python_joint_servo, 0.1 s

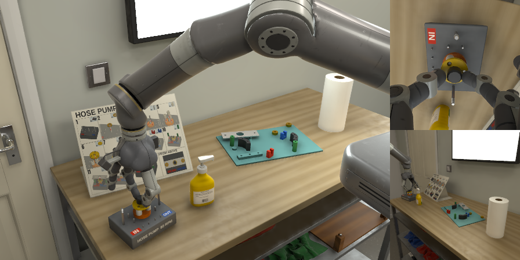R joints -75 61 -38 79 24 63 -7, 468 508 937, 0 0 -100, 96 29 0, 23, tips 0 -26 175, 30 95 177, 0 20 178, -30 97 176. Torso joints 876. Base. Camera -308 716 1535, 80 -38 -46, -44 -90 -1
arm.servo_j([-1.301, 1.068, -0.661, 1.377, 0.421, 1.104, -0.124])
arm.gripper.move(0.023)
arm.move_thumb(0.000, -0.026, 0.175)
arm.move_index(0.030, 0.095, 0.177)
arm.move_middle(0.000, 0.020, 0.178)
arm.move_ring(-0.030, 0.097, 0.176)
torso.move(0.876)
base.move(0.000, 0.000, 0.000)

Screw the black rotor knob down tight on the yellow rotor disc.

arm.servo_j([-1.235, 1.030, -0.548, 1.376, 0.325, 1.059, -0.516])
arm.gripper.move(0.019)
arm.move_thumb(0.000, -0.027, 0.175)
arm.move_index(0.030, 0.094, 0.177)
arm.move_middle(0.000, 0.017, 0.177)
base.move(0.000, 0.000, 0.001)
